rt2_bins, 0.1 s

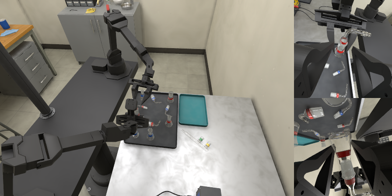R 352 44 130, -7 83 -55, -100 -9 0, 35. L 357 75 197, -9 -85 -52, -99 10 0, 39. Camera 566 -437 819, -21 64 -74, 97 25 -5

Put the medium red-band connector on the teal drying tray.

0 128 128 128 128 128 128 139 127 123 127 128 128 128 104
